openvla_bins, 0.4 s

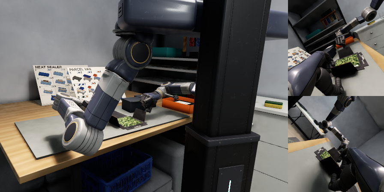R 3 84 1123, -52 84 -16, -41 -41 -82, 22, tips 17 21 107, 17 73 107, 6 43 74, -10 40 66, -22 39 59. L -183 107 976, 45 75 49, -45 66 -60, 23, tips 17 -20 107, 17 -72 108, 6 -44 74, -10 -40 66, -21 -39 60. Base. Camera 363, 4 -98 -20

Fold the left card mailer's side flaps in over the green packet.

134 144 138 144 133 117 57 128 128 128 128 128 128 128 128 128 128 128 128 128 128 128 120 147 125 111 128 140 59 128 128 128 128 128 128 128 128 128 128 128 128 128 128 128 128 128 128
